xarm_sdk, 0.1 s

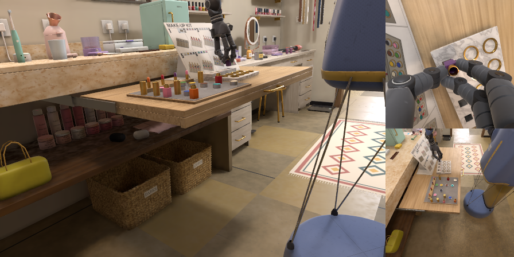R 667 -200 895, -21 -6 -98, -91 38 17, 0, tips 0 -14 175, 15 19 179, -15 -6 170. Base. Camera 5 999 987, 57 -76 -31, -81 -58 -7
arm.set_servo_cartesian([667.0, -200.1, 894.6, 169.9, -7.5, -111.5])
arm.set_gripper_position(0)
arm.move_thumb(0.0, -13.9, 175.0)
arm.move_index(15.2, 18.5, 179.3)
arm.move_middle(-15.2, -5.6, 170.3)
base.move(0.0, 0.0, 0.0)

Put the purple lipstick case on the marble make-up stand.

arm.set_servo_cartesian([666.7, -200.0, 892.0, 169.9, -7.3, -111.5])
arm.move_thumb(0.0, 4.4, 166.6)
arm.move_index(15.2, -12.4, 164.4)
arm.move_middle(-15.2, -7.0, 169.6)
